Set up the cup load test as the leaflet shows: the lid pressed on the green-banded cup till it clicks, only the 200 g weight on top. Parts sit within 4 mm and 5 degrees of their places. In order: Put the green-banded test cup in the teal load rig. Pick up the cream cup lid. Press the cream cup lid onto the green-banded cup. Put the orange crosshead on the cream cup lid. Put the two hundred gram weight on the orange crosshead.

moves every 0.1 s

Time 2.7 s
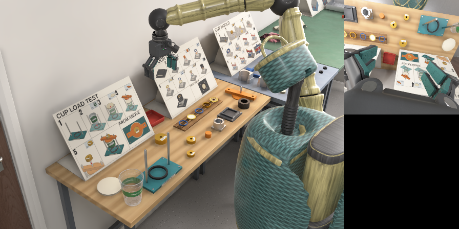C533 R493694629500600501428500431112e611622639

hold
R499502496500498500500
R497505489500495500500
R494510479500490500500
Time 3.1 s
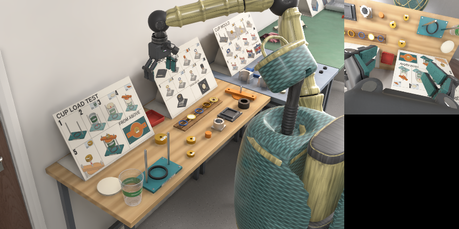C533 R492696626500600501432500427112e610622638

R492515470500485500500
R491518466500482500500e484505502
R491519465500482500500e483507502
R491518465500482500500e482506500
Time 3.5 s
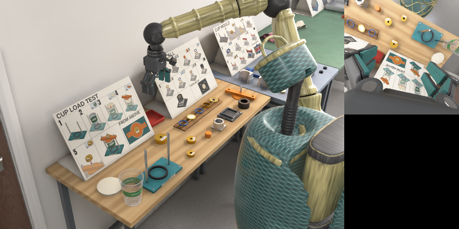C533 R488704611500600501453501412112e604624638

R491518464499482500500e480506499
R490518464499482501500e479506499
R490519464499482501500e479508499
R491518464500482500500e477509497
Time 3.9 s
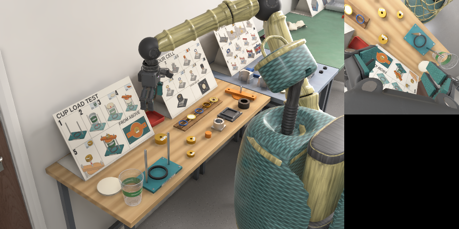C533 R484712596500600501479501402112e595626637

R491518464500482500500
R490518464499482500500
R490518465499482500500
R491518465499482501500
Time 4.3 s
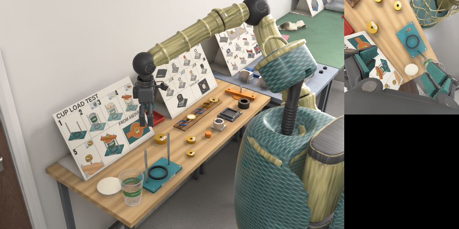C533 R480720580500600501507501400112e584630634

R491518465500482501500e475511495
R491518464500482500500
R490519465499482500500
R490519464499482500500
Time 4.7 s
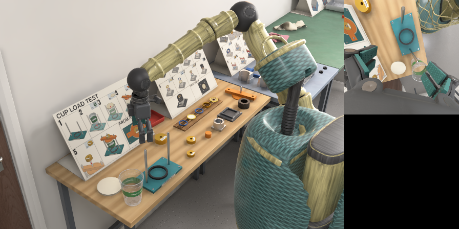C533 R477728565500600500534500406112e572635630

R491518464499482501500e473514491
R491518465500482501500e473515491
R491518465500482500500
R491519464499482500500
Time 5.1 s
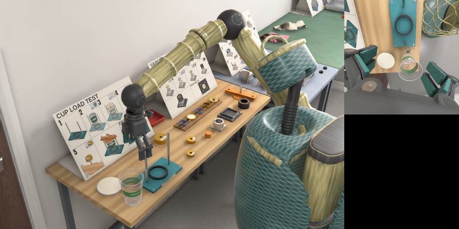C533 R473736549500600501558500419112e560641625

R491518464499482501500
R491517467500483501500e475517486
R492516469500484500500
R493513475499487500500
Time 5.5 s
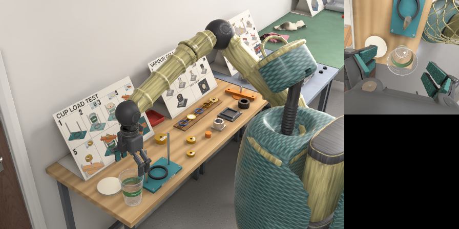C533 R469743535501600501577500436112e549648618

R496509482499491501500
R498504491
R500502497500499500500
R500500500
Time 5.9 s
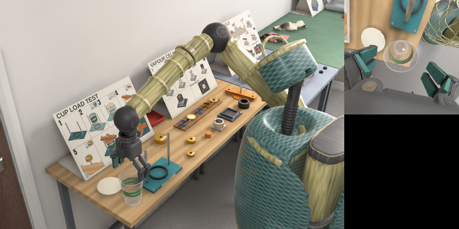C533 R468745532500600500580500440112e546650615

R500500500
hold
hold
hold
R499507502500500500496
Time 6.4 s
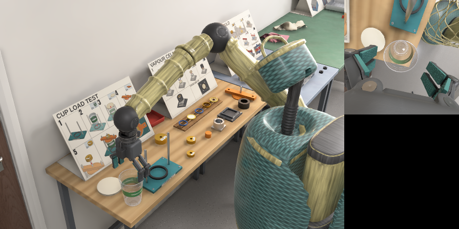C533 R468745532500600500580500440112e546650615

R499516503
R500522502
R500524500e493510502
R501521499
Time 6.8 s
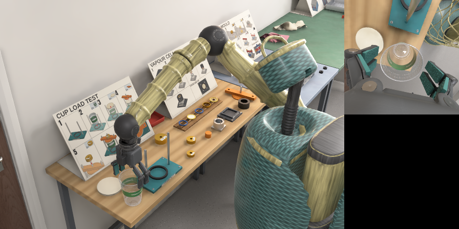C533 R468755533500600500580500440108e544654615

R500516500
R500508500
hold
hold
R500500500500500500478
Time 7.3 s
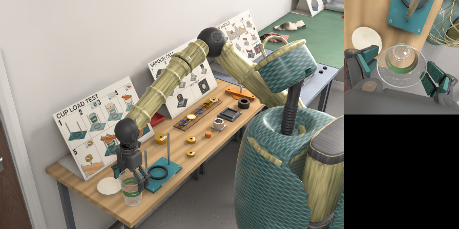C533 R468758533500600500580500440108e542655615

R500500500
hold
hold
hold
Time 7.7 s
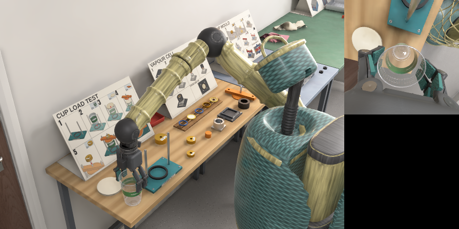C533 R468758533500600500580500440088e542655615

hold
R501490501
R501477502
R502462503e513487506
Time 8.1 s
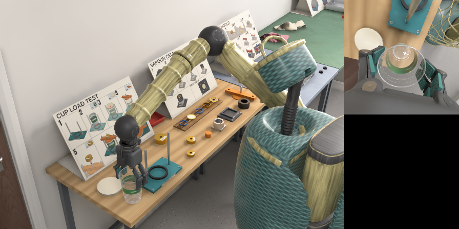C533 R468753533500600500580500440088e544653615

R503452503e516485507
R502447505e518483505
R503447504e518483503
R503446505500500500500e518484503
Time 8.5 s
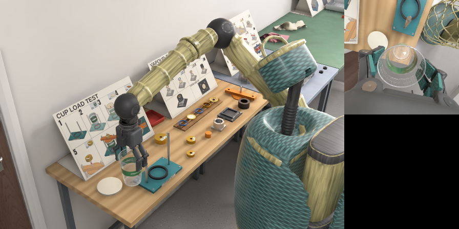C533 R469731535500600500580500440088e551646618

R505448508e518485505
R509450514e521485509
R514455522e525485514
R519464531e529488522
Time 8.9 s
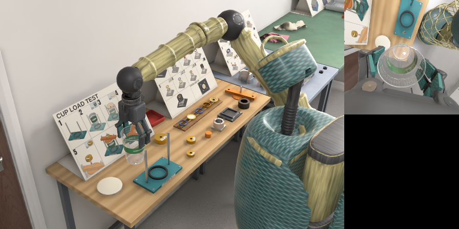C533 R473710541500600500580500440088e561639622

R524475538e532492530
R527489542e533496535
R528500543e532500536
R525515538e526505534
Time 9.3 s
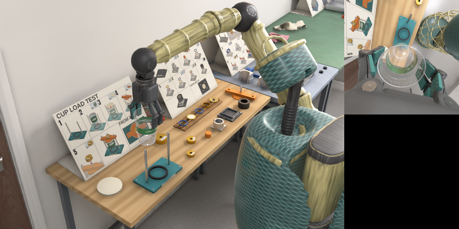C533 R484703558499600500580500440088e575637637

R520529531e518508529
R513542521e507511521
R507549511e497513515
R503553504e489515509
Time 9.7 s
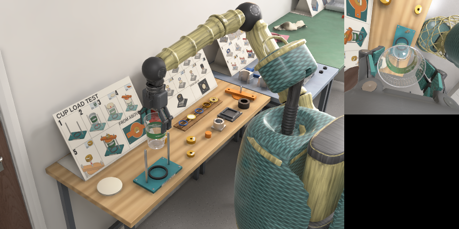C533 R490720568500600500580500440088e579642647

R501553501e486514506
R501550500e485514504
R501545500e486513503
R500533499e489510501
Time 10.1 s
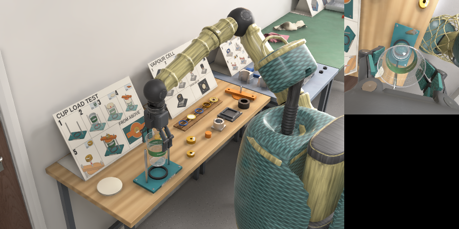C533 R491742569500600500580500440088e572648649

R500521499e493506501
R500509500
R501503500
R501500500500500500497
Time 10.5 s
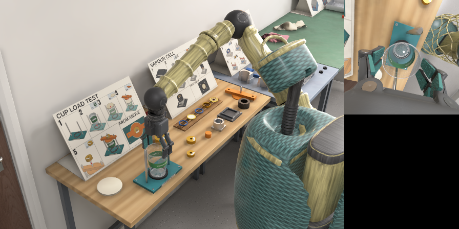C533 R491748569500600500580500440088e570650649

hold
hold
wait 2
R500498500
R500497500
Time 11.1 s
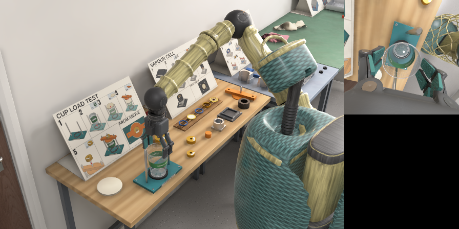C533 R491747569500600500580500440088e570649649

R500500500
R500504500500500500524
hold
hold
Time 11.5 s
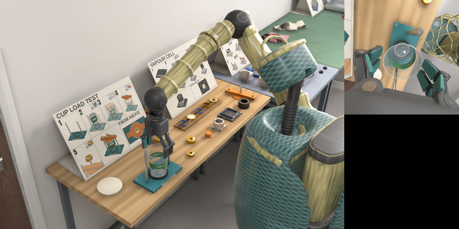C533 R491748569500600500580500440104e570650649

hold
hold
hold
R498491499
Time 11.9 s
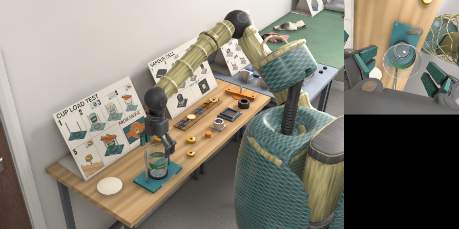C533 R491748569500600500580500440112e570650649

R495481497
R484472493e497496492
R472467490e488498486
R463469487e481499480
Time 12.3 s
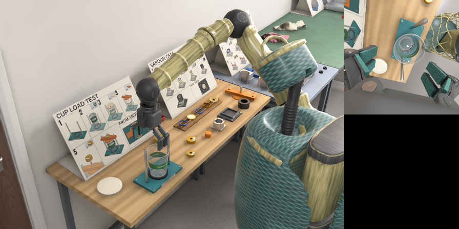C533 R482735566500600500580500440112e569648645

R459474484e476501475
R458484483e472505474
R457494483e470509474
R458510484e468514476
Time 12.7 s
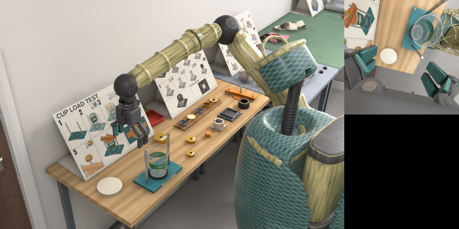C533 R464729558501600500580499440112e557650634

R462525485e468519478
R467537487e470523483
R472542489e472524486
R477546491e475524489
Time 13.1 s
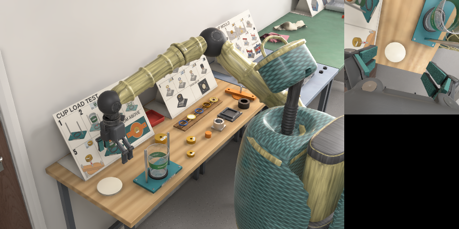C533 R451745553501600500580499440112e544659625

R481547492e478524490
R484546494e481523491
R487542495e483522493
R491531496e488516495
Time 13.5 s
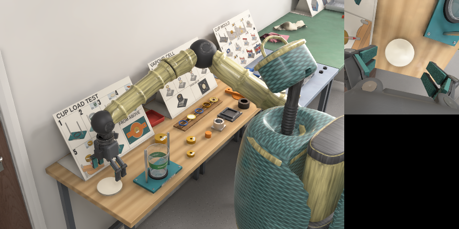C533 R444763550501600500580499440112e535670621

R494520497e493510497
R498509499
R500503500
R500500500
hold
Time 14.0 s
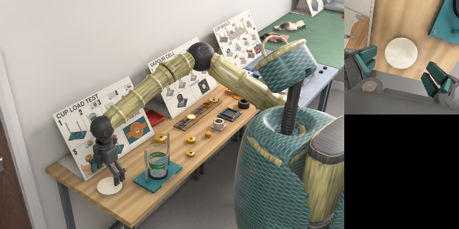C533 R443767550500600500580500440112e533672620

hold
hold
hold
R500508500
R500517501
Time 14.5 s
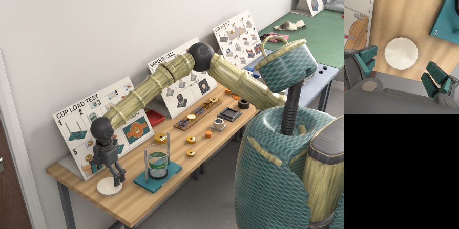C533 R443769550500600500580500440112e532673620

R500525501
R500527502e494513502
R500523501e495513503
R500516500
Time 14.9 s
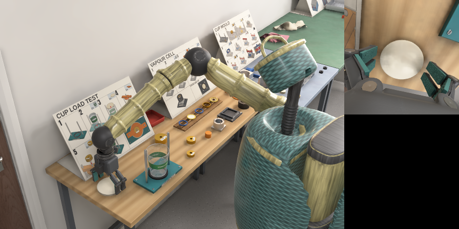C533 R443780550500600500580500440112e530678620

R501508500
hold
R500500500
R499499500500500500477
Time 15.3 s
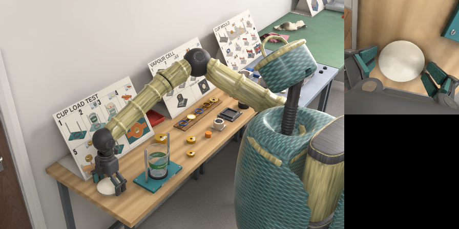C533 R443781550500600500580500440112e529679620

hold
hold
hold
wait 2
R502490500
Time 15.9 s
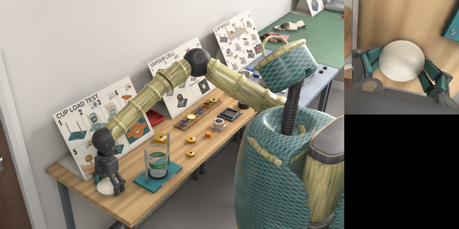C533 R443781550500600500580500440099e529679620

R503478501
R504463502e511482504
R505453502e514480506
R506448502500500500500e516476504
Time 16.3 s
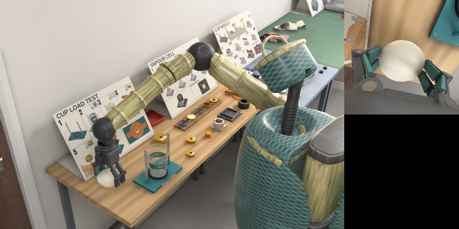C533 R444766551500600500580500440099e534671622

R507447502e516476503
R509447503e517477504
R512450505
R520454508
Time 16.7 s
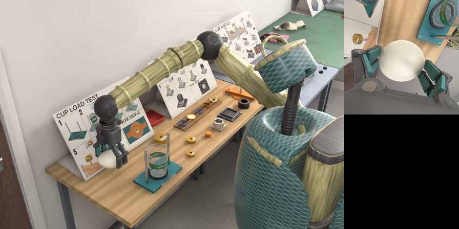C533 R448744552499600500580501440099e542661624

R529459510e528475515
R538468513e532478522
R544477516e535480525
R548486517e537483527
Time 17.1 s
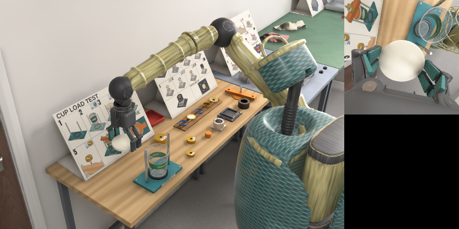C533 R464729558499600500580501440099e556650632

R549492517e537486528
R548497517e536488526
R546501516e534491524
R536510512e524497519
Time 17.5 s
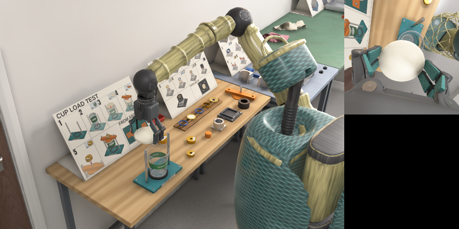C533 R484727565499600500580501440099e572645644

R525520508e512502514
R512532504e499508509
R504538501e491511504
R501532500e490510502
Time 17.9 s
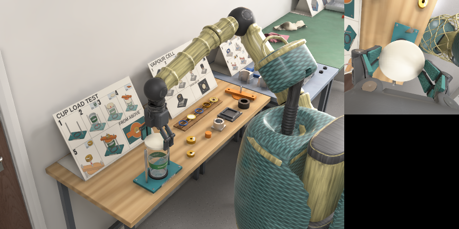C533 R491739568500600500580500440099e573647648

R501521500
R501510500
hold
hold
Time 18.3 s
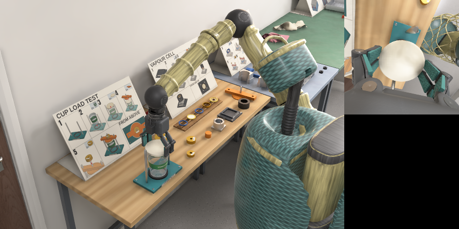C533 R491745568500600500580500440099e571649648

hold
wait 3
R500504499
R499509499
R499510500
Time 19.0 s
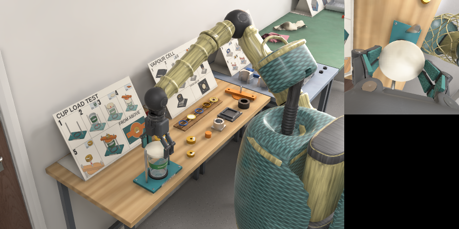C533 R491748568500600500580500440099e570649648

R500509500
hold
hold
hold
R500504500
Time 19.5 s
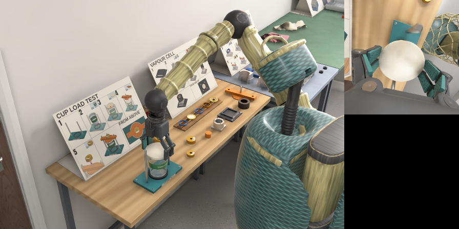C533 R491749568500600500580500440099e570649648

R500506500
R500508499
R500509499
hold
hold
